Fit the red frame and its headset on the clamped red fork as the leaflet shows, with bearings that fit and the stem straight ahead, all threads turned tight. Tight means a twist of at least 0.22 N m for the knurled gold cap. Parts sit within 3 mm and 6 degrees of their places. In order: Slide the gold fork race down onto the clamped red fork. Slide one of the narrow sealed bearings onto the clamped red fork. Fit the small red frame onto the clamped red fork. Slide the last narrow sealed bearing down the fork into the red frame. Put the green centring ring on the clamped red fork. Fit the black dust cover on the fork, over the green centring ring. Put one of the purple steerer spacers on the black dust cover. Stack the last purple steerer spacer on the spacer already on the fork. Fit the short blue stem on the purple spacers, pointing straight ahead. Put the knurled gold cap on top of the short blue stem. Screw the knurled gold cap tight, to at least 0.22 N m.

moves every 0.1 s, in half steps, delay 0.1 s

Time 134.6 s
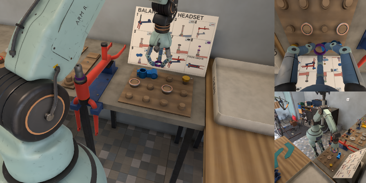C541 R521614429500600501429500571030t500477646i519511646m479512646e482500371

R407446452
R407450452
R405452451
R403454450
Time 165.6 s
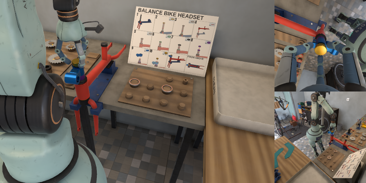C541 R449595395500600499468499405043t500470646i525515646m474515646e453475330

R500500500500470500500
Rt500504500i497498500m504498500
Rt500504500i496498500m504497500
Rt500504500m504497500
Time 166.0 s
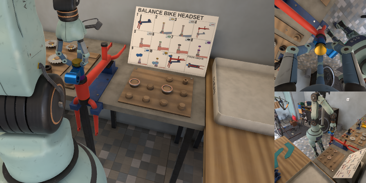C541 R449595395500600499489499401034t500475646i522512646m478513647e453475330

Rt500504501i496498501m500499500
Rt500501500i501501500m499500499
Rt500504498i493496497m509495496
Rt500509496i487493494m515491494
Rt500509496i487492494m516491494
R500500500500518500500t500509496m514492494
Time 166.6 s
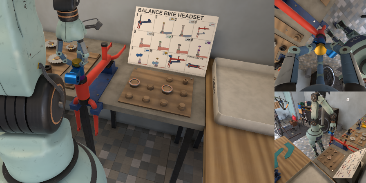C541 R449595395500600499489499401029t500478646i520511646m480511646e453475330

R500500500500552500500
R502500501502582501500i487494494
R502500501502602501500
R500500500500612500500t500509496i486494493m514491493
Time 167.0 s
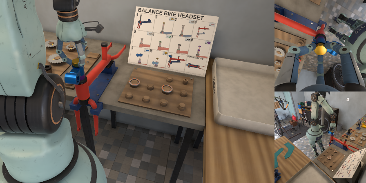C541 R449595394500600500446500416028t500479646i520511646m480512646e453475329

R500500500500616500500t500511495i484493492m516490492
R502500501500616500500t500513494i482492491m518489491
R500500500500618500500i481491490m518488490
R500500500502618501500
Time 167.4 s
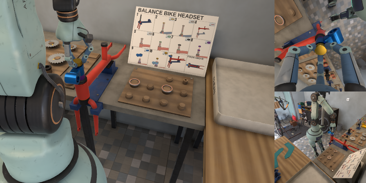C541 R449595394500600500401500487028t500479646i520511646m481512646e453475330

R500500500502616501500
R500500500499616502500
R499500502499616502500
R499500502502614501500
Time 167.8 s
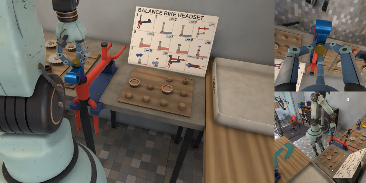C541 R449595394500600499428500569028t500479646i520510646m481511646e453475330

R500500500502616501500i481493491
R502500501501616503500
R501500503499618502500
R499500502500616500500
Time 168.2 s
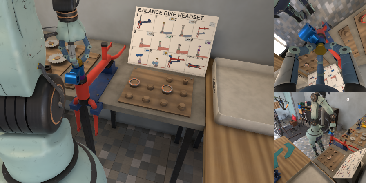C541 R449595394500600500507500600028t500478646i520510646m481511646e453475330

R499500502502616501500
R502500501502616501500
R501500503500616500500
R501500503500616500500
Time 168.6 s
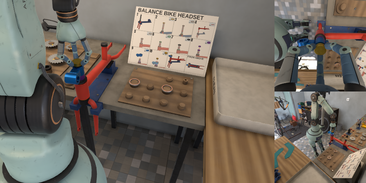C541 R449595394500600500582500557028t500478646i520510646m481511646e453475330

R502500501502616501500
R502500501502616501500
R502500501502616501500
R501500503502618501500
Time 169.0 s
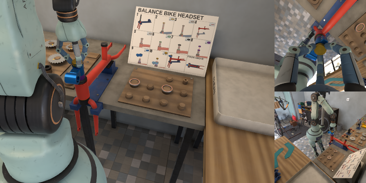C541 R449595394500600500596500473028t500478646i519510646m480511646e453475330

R501500503500616500500
R502500501500608500500
R500500500502592501500
R500500500502566501500
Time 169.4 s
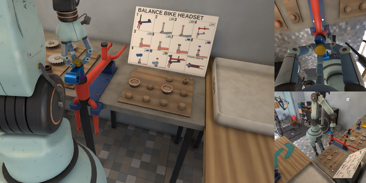C541 R449595394500600500544500410028t500478646i519511646m480511646e453475330

R502500501500530500500
Rt500509496i487496494m512492494
Rt500510496i486495494m514492494
R500500500500500500500t500509496i487495494m513492494
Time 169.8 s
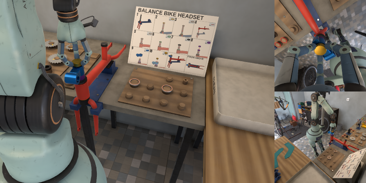C541 R449595395500600500524500403028t500478646i519511646m480511646e453475330

Rt500505498i493497497m507496497
Rt500500499i500499500m501500500
Rt500498500i502501500m498501500
Rt500496500i503502500m497502500
Rt500494501i504503500m495503500
Ri504503500
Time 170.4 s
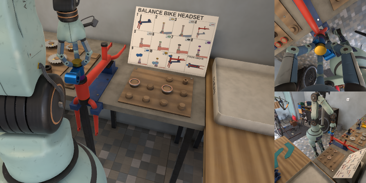C541 R449595395500600500524500403037t500474646i523513646m476513647e453475330

Rm498502500
hold
R500500500500482500500t500499500
R500500500500448500500
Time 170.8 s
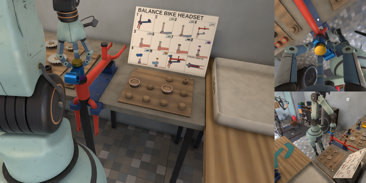C541 R449595394500600500529500404043t500471647i525515646m474515647e453475330

R500500500500418500500
R500500500501398498500
R500500500501388498500
R500500500498384499500
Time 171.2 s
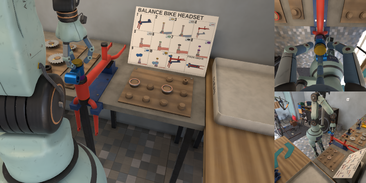C541 R449595394500600500586500448043t500470647i526515646m474515647e453475330

R500500500498384499500
R500500500500384500500
R500500500500384500500
R500500500500384500500
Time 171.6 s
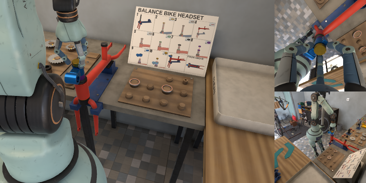C541 R449595394500600500597500523043t500470647i526515646m474515647e453475330

R500500500498384499500
R500500500499384497500
R500500500501384498500
R501500498500384500500
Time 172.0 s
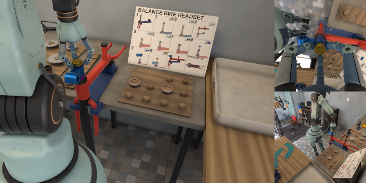C541 R449595394500600500533500594043t500470647i526515646m474515647e453475330

R500500500498386499500
R502500501498384499500
R502500501500382500500
R500500500500382500500
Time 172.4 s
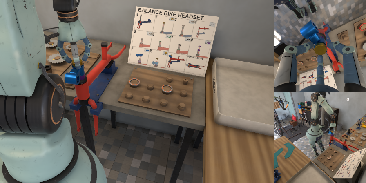C541 R449595394500600500449500586043t500470647i526515646m474515647e453475330

R500500500501384498500
R500500500499386497500
R500500500499382497500
R499500502500384500500
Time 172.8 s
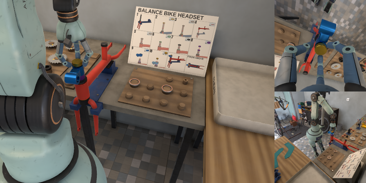C541 R449595394500600500403500525043t500470647i526515646m474515647e453475330

R500500500500386500500
R500500500501386498500
R500500500499384497500
R500500500498382499500
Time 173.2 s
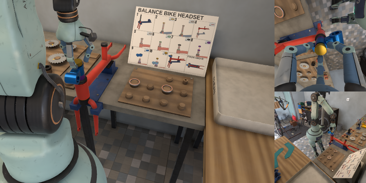C541 R449595394500600500426500432043t500470647i526515646m474515647e453475330

R499500502500392500500
R500500500500408500500
R500500500500434500500t500505500i497498500m504497500
R500500500500470500500
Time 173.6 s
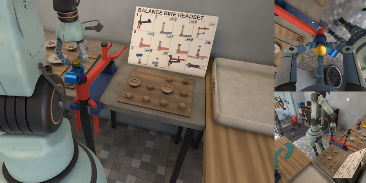C541 R449595395500600500486500401041t500471647i525515646m475515647e453475330

Rt500505500i497498500m504497500
Rt500505500i497498500m504498500
Rt500505500i497498501m505498500
Rt500502500i497498501m500500499
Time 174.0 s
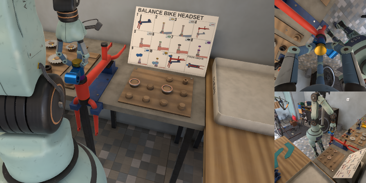C541 R449595395500600500489500401032t500477647i522513646m478512647e453475330

Rt500503499i498499499m504498498
R500500500t500509496i490494495m512493495
Rt500512495i487492493m516491493
hold
R500498500500518500500m514492494
R500498500500550500500
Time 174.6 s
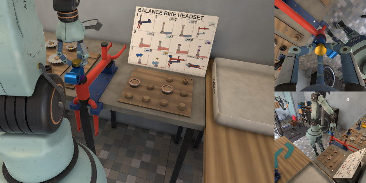C541 R449595395500600500487500401029t500479646i520511646m480512646e453475330

R502498501500582500500i487494494
R502498501500602500500
R500500500500612500500i485494493m514490493
R501500498502616501500t500512494i483493492m515488492
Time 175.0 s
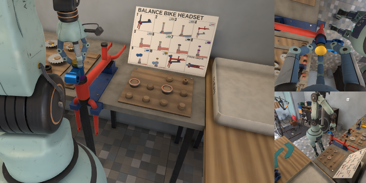C541 R449595395500600499430500429029t500479646i521511646m481513646e453475330

R501498498502616501500t500514494i481492491m517487491
R500498500499616502500t500514493i481491490m518487490
R500498500499616502500
R500498500500616500500
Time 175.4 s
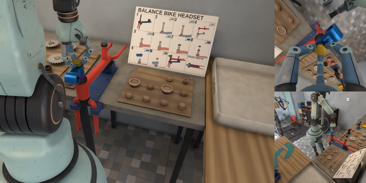C541 R449596394500600500400500510028t500479646i521511646m481512646e453475330

R500498500500616500500
R499498502502618501500
R499498502502616501500
R499498502501616503500
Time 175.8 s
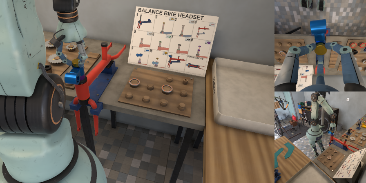C541 R449596394500600500445500583028t500479646i521511646m481512646e453475330

R499498502501616503500
R499498502500618500500i480493491m516487491
R499498502500616500500
R499498502502614501500
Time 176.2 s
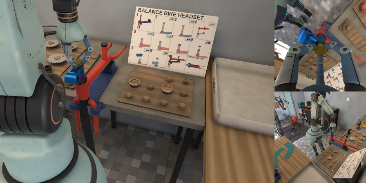C541 R449596394500600499530501596028t500478646i520511646m481511646e453475330

R501498503502616501500
R501498503501618503500
R502498501501616503500
R502498501502616501500
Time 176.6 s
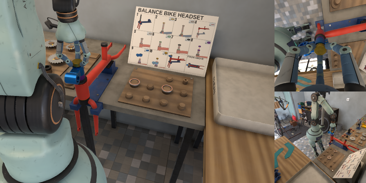C541 R449596394500600499593501537028t500478646i520511646m480510646e453475330

R500498500500616500500
R502498501500616500500
R502498501502614501500
R500498500502616501500
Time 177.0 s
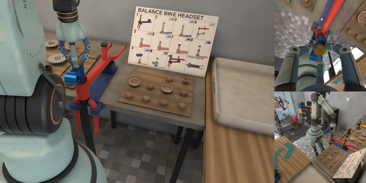C541 R449596394500600499588500452028t500478646i519511646m480510647e453475330

R502498501500608500500i483492491m518489490
R502498501500592500500
R500498500500566500500
R500498500500532500500
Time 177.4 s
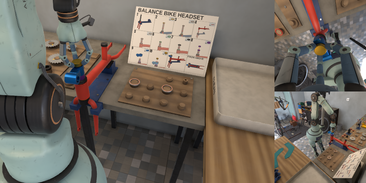C541 R449596394500600499537500407028t500478646i519511646m480511647e453475330

Rt500511496i488495494m512491494
hold
hold
hold
hold
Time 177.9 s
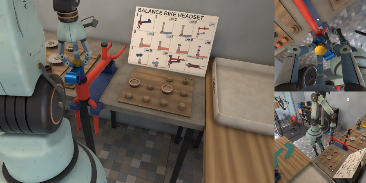C541 R449596395500600499524499403031t500478647i521512646m479512647e453475330

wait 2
Rt500505498i494497497m507496497
Rt500501500i499500500m501500500
Rt500498500i502501500m498501500
Rt500496500i503502500m497502500
Rt500493500i505503500m495503500
Rt500494500
hold
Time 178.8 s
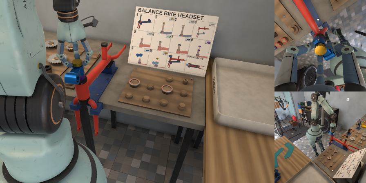C541 R449595395500600499524499403042t500471647i525515646m474514647e453475330

Ri501500500
R500500500500482500500
R500500500500448500500m501500499
R500500500500418500500
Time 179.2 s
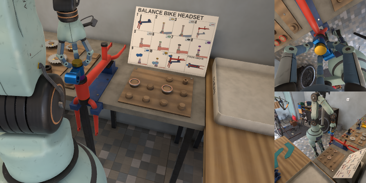C541 R449595395500600499541500409044t500470647i526515646m474515647e453475330

R500500500501398498500
R500500500501388498500
R500498500500384500500
R500500500498384499500
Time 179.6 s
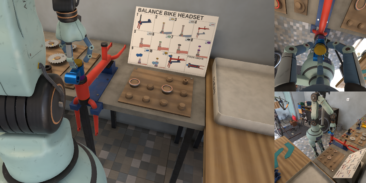C541 R449595394500600500595500468044t500470647i526515646m475515646e453475330

R500500500498384499500
R500500500500386500500
R501500498500382500500
R501500498500384500500
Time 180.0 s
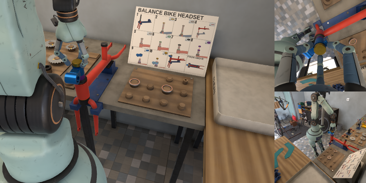C541 R449595394500600500585500553044t500470647i526515646m475515646e453475330

R500500500498384499500
R500500500499384497500
R500500500501384498500
R500500500500384500500
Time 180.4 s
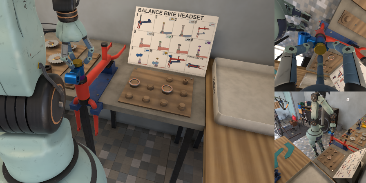C541 R449595394500600500512500599044t500470647i526515646m475515646e453475329

R502500501498384499500
R502500501498382499500
R500500500500384500500
R500500500501384498500
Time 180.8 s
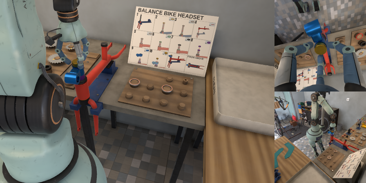C541 R449595394500600500431500572044t500470647i526515646m475515646e453475330

R500500500501384498500
R499500502498386499500
R499500502498382499500
R500500500501384498500
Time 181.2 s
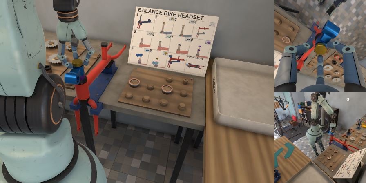C541 R449595395500600499400500504044t500470647i526515646m475515646e453475330

R500500500501384498500
R500500500500384500500
R500500500498382499500
R500500500499392497500
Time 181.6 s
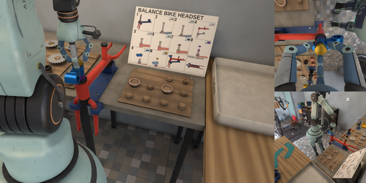C541 R449595394500600500443500418044t500470647i526515646m475515646e453475330

R500500500500406500500
R500500500500434500500t500505500i496498500m503498500
R500500500500472500500
Rt500505500i496498500m503498500
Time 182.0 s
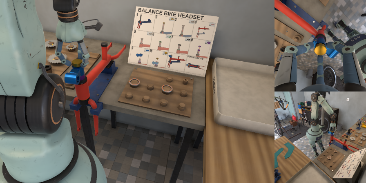C541 R449595395500600500489500401038t500473647i524513646m476514646e453475330

Rt500505500i496498500m504498500
Rt500505500i496498500
Rt500505500i496498500m499500500
Rt500503499i497498499m503498499
Rt500509496i490494495m511493495
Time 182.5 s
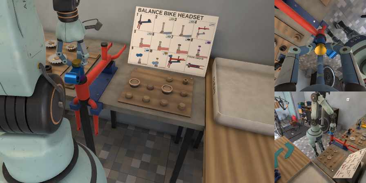C541 R449596395500600500489500401029t500478647i520511646m479512646e453475330

Rt500511494i486492493m515491493
Rt500511495m514492494
R500498500500518500500i487493494
R500498500500550500500
R500498500500582500500m512492494
R500498500502604501500
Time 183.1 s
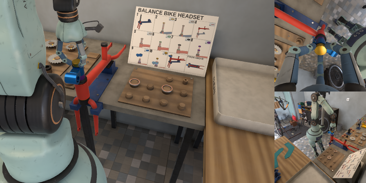C541 R449595395500600499455499411029t500478646i520511646m480512646e453475330

R500498500502612501500i486493493m513492494
R500498500500616500500t500513494i484492492m515491492
R500500500500616500500t500514494i482491491m517490492
R500498500502616501500t500515493i481490490m518489491
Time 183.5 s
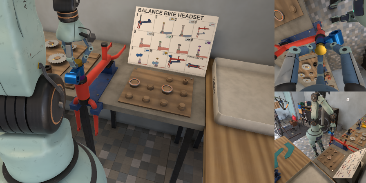C541 R449596394500600499403500476029t500479646i520511646m480512646e453475330

R500498500501618503500
R500498500501616503500
R499498502500616500500
R499498502500616500500
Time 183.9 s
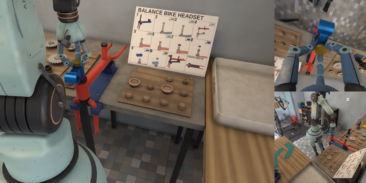C541 R449596394500600500420500560028t500479646i520511646m480512646e453475330

R499498502502616501500
R499498502502616501500
R501498503501616503500
R501498503501616503500
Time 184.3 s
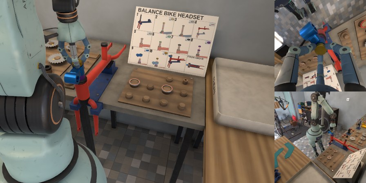C541 R449596394500600500496500600028t500478646i520511646m480512646e453475330

R501498503500616500500
R501498503500616500500
R501498503502618501500
R502498501502616501500i481492490m517489491
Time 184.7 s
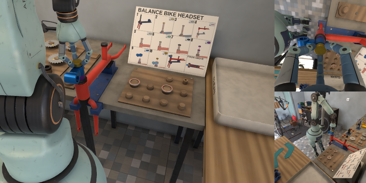C541 R449596394500600499568500573028t500478646i520510646m480511646e453475330

R502498501502614501500
R502498501500616500500
R502498501500618500500
R502498501502616501500
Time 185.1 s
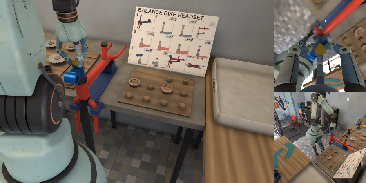C541 R449596394500600499599500484028t500478646i519511646m480511646e453475330

R502498501502616501500
R502498501500616500500
R502498501500608500500
R502498501502592501500
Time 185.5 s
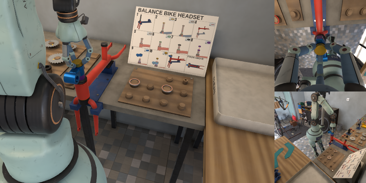C541 R449596395500600499552499414028t500478646i519511646m479511646e453475330

R500498500502566501500
R500498500500530500500
hold
Rt500512495i485492493m515491493
